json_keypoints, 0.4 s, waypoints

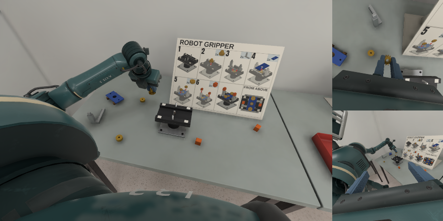R 280 -302 363, 17 97 -19, 98 -18 -5, 110. L 499 377 106, 43 9 -90, 20 -98 0, 17. Base. Head 33 45. Camera 98 44 484, 60 38 -70, 54 -84 0
{"right": {"points": [260.1, -418.2, 385.2, 216.3, -290.4, 365.9, 344.0, -313.7, 359.4]}, "left": {"points": [447.4, 366.6, 213.9, 502.7, 359.0, 106.1, 495.5, 395.1, 106.1]}, "base": [0.0, 0.0, 0.000], "head": [0.571, 0.781]}

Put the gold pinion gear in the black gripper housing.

{"right": {"points": [260.0, -418.2, 385.2, 216.2, -290.4, 365.9, 344.0, -313.8, 359.4]}, "left": {"points": [404.5, 258.4, 267.4, 457.4, 242.2, 159.9, 457.9, 271.8, 159.7]}, "base": [-0.1, 0.1, 0.000]}
